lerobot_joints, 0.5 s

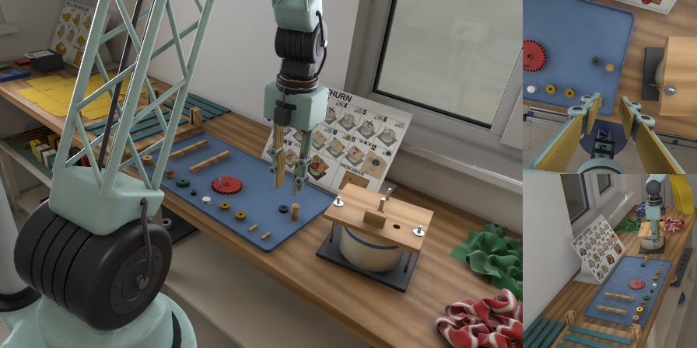R joints -10 24 131 -3 25 8, 567 85 168, 0 -3 -100, 8 -100 3, 40. Torso joints 167. Base. Camera -148 -395 716, 67 53 -53, 65 -76 7
{"j1.pos": -9.9, "j2.pos": 23.7, "j3.pos": 131.0, "j4.pos": -3.5, "j5.pos": 25.3, "j6.pos": 8.3, "grip.pos": 23, "t1.pos": 166.7, "forward.pos": 0.0, "left.pos": 0.0, "turn_left.pos": 0.0}

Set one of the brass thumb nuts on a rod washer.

{"j1.pos": -19.9, "j2.pos": 29.5, "j3.pos": 133.2, "j4.pos": 0.0, "j5.pos": 17.5, "j6.pos": -0.2, "grip.pos": 23, "t1.pos": 166.7, "forward.pos": 0.0, "left.pos": 0.0, "turn_left.pos": 0.0}
